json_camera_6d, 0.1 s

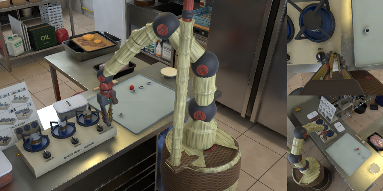R -192 133 1591, -1 84 54, 76 -35 56, 12. Camera 1960, 1 -84 -54
{"arm": {"position": [-0.192, 0.133, 1.591], "rotation": [-0.655, -0.417, 0.630, 0.755, -0.346, 0.557], "gripper": 0.012}}

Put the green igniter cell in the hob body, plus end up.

{"arm": {"position": [-0.192, 0.138, 1.593], "rotation": [-0.654, -0.417, 0.630, 0.756, -0.345, 0.556], "gripper": 0.007}}
